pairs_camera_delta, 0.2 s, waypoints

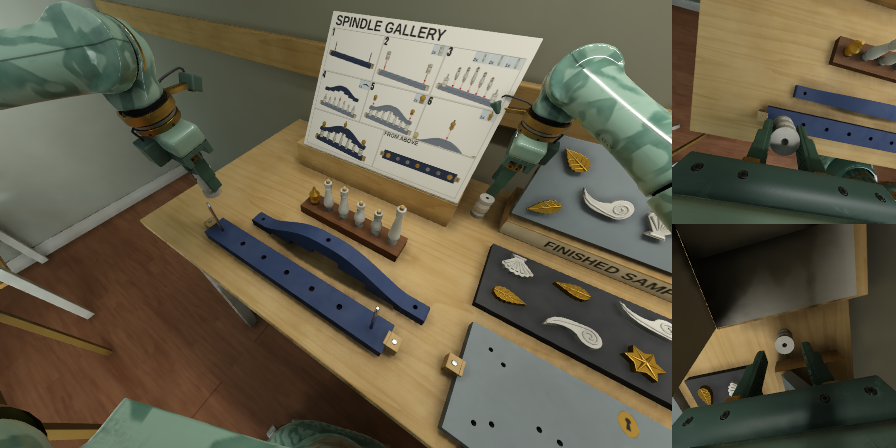R 352 -91 531, -6 60 79, 56 -64 53, 48. L -240 -82 449, 10 52 85, 83 42 -36, 30. Base. Head 13 50. Camera 449, 0 -64 -76

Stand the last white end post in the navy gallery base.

R: position x=+0 y=+7 z=+8 | L: position x=+0 y=+0 z=+0 grip=-30 | base forward=+0 left=+0 turn_left=+0.0
